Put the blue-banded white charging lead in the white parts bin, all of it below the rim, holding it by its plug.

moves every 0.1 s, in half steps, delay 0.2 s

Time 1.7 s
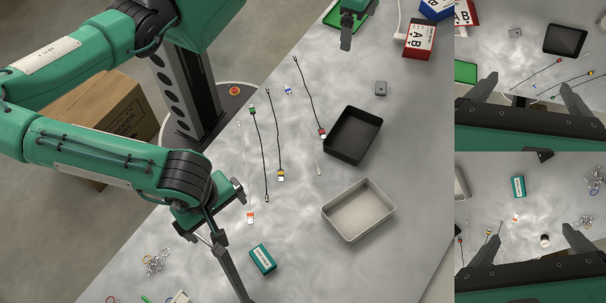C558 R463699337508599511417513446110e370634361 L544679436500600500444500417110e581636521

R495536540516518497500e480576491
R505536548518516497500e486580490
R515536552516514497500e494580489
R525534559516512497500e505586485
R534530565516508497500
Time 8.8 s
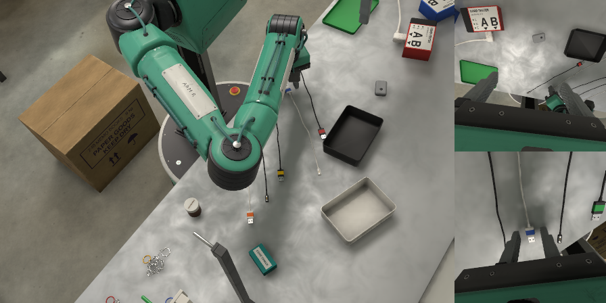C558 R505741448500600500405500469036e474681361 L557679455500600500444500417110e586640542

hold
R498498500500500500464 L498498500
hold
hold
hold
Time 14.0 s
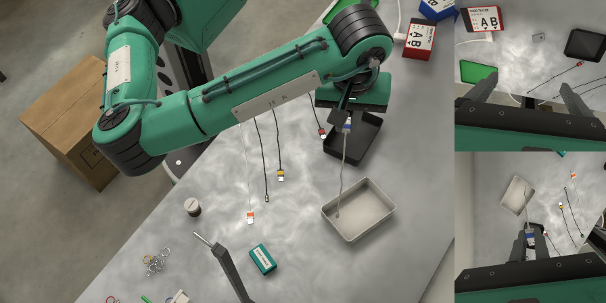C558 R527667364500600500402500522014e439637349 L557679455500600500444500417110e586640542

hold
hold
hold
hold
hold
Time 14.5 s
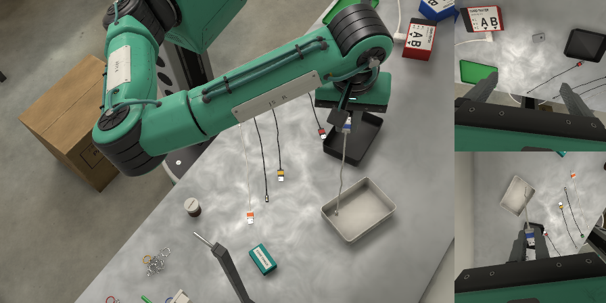C558 R527667364500600500402500522014e439637349 L557679455500600500444500417110e586640542

hold
hold
hold
hold
hold
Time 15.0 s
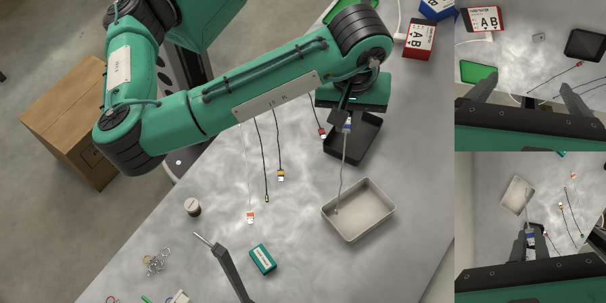C558 R527667364500600500402500522014e439637349 L557679455500600500444500417110e586640542

hold
hold
hold
hold
hold
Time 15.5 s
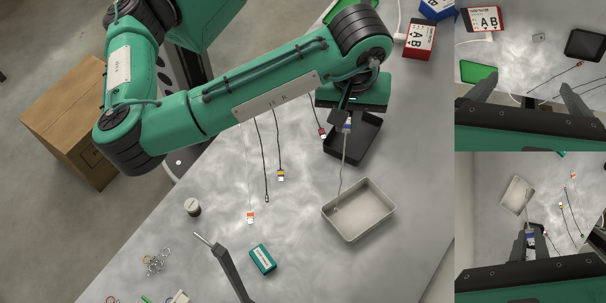C558 R527667364500600500402500522014e439637349 L557679455500600500444500417110e586640542

hold
hold
R499524506
R500550510500500498500
R500562510500498498500
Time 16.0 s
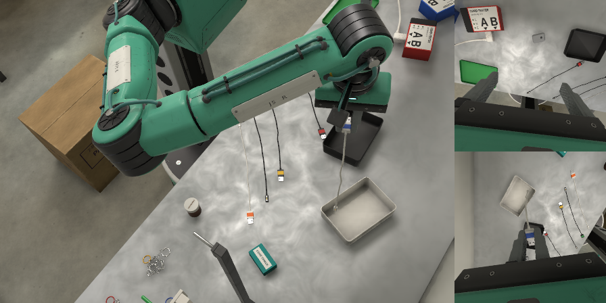C558 R527667364500600500402500522014e439637349 L557679455500600500444500417110e586640542

R499556506500492498500
R494552491500470500500e493522493
R491546471500448500500
R488542445500436500500
R488540423498434500500
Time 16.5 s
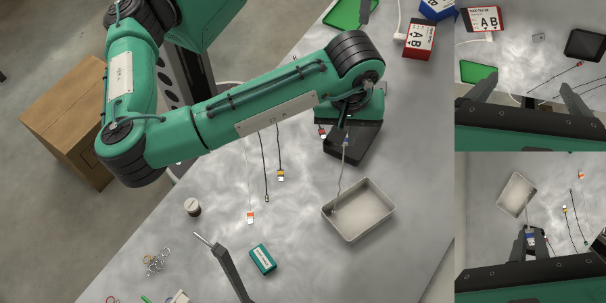C558 R527682365500600500401501512014e437643347 L557679455500600500444500417110e586640542

R497538417498434500500
R511536423498434500500
R532536441498434500500e535512504
R552540462498434500500
R565540488498434498500
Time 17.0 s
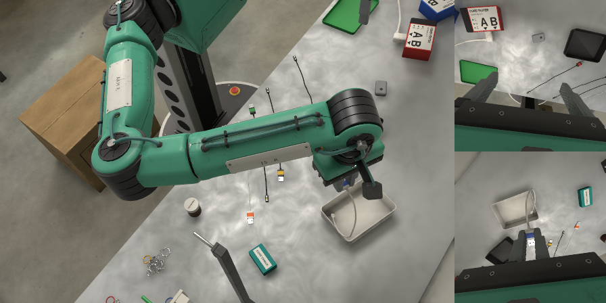C558 R527694344500600501414500449014e436651345 L557679455500600500444500417110e586640542

R569542512498434498500
R565540535498434498500
R554540553498434500500e560516518
R536538567498434500500e539514513
R516538576500434500500e526518508
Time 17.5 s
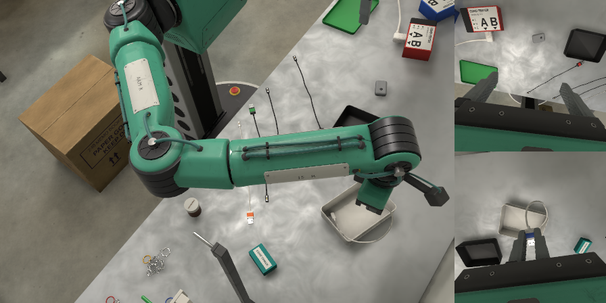C558 R543706345500600500458501409014e451656349 L557679455500600500444500417110e586640542

R495536576500434498500e508520501
R482536568500434500500e493516497
R470534550500436500500
R465534529500436500500
R460532501500434500500
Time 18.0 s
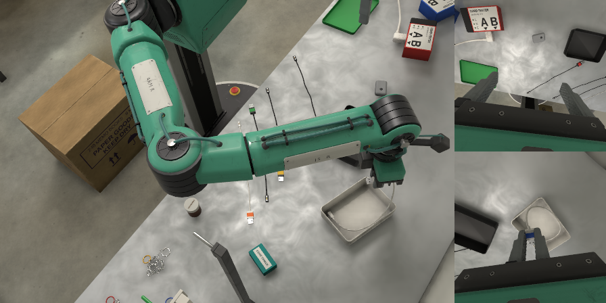C558 R545715362500600500512500401014e453659349 L557679455500600500444500417110e586640542

R457532475500434502500
R462530456500434502500
R466530449500434500500e468514492
R475528454500434500500e477508494
R484526468498436500500e489508498
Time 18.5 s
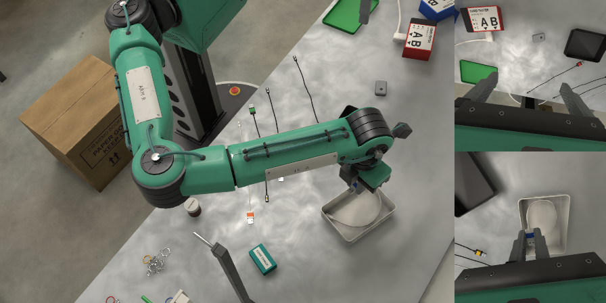C558 R535725359500600501571501429014e442664345 L557679455500600500444500417110e586640542

R495528485498434500500e500512500
R504526499498434500500
R508526509500434500500
R506524511500438500500
R503524508500452500500
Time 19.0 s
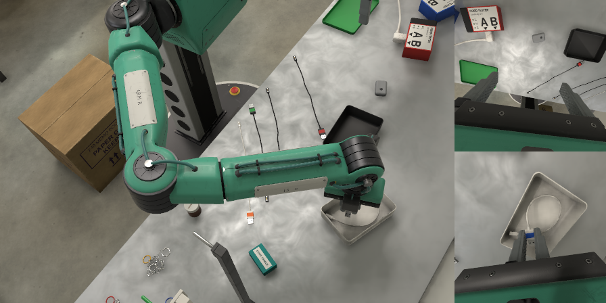C558 R533733353499600500598501482014e441667345 L557679455500600500444500417110e585640542

R503522506498470498500
R501522504500486498500
R498518502500496500500
R498510500
hold
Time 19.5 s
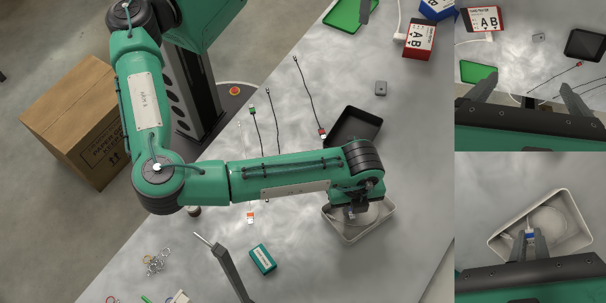C558 R534739354500600500599500513014e442670346 L557679455500600500444500417110e585640542

hold
R498498502
hold
hold
hold
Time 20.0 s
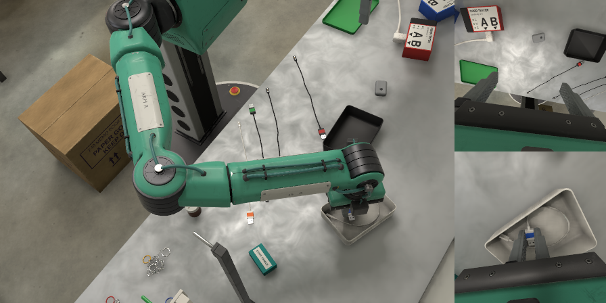C558 R534740354499600500599501513014e442671346 L557679455500600500444500417110e585640542

hold
hold
hold
R500498502500498500514
hold
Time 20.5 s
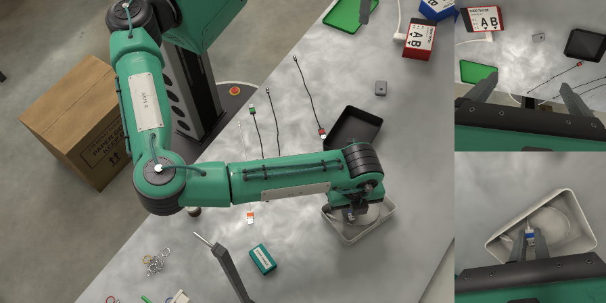C558 R534741354499600500599501513014e442671346 L557679455500600500444500417110e585640542

hold
hold
R498496502
R498484502e506486501
R498468500e500484500
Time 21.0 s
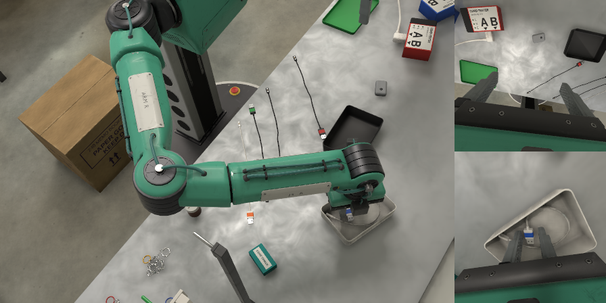C558 R534741354499600500599501514028e442671346 L557679455500600500444500417110e585640542

R498446502e502478500
R498428502
R496414503
R491408506
R486412511
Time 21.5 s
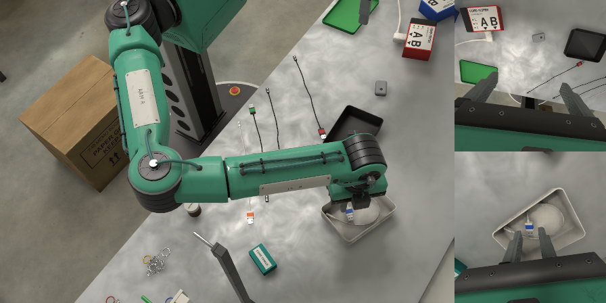C558 R534731354499600500599501514028e442666345 L557679455500600500444500417110e586640542

R482416513e490464500
R482432513
R486448511
R491472508
hold
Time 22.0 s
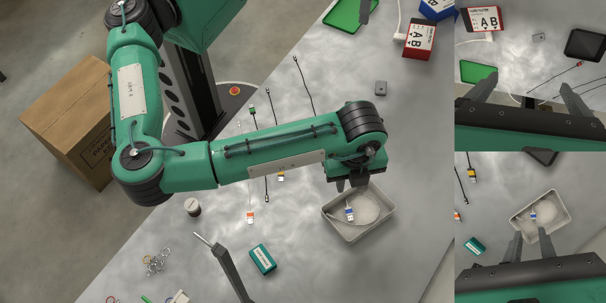C558 R530709356500600500599500514028e438657345 L557679455500600500444500417110e586640542

R498498502
hold
hold
hold
hold
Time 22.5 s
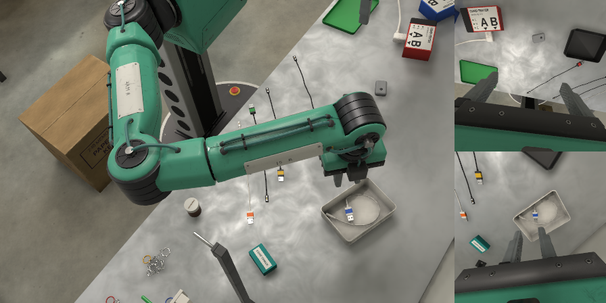C558 R529706357499600500599501514028e437656345 L557679455500600500444500417110e586640542

hold
hold
hold
hold
hold
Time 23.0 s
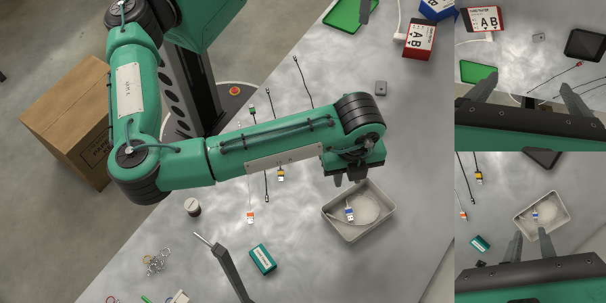C558 R529706357499600500599501514028e437656345 L557679455500600500444500417110e586640542

done
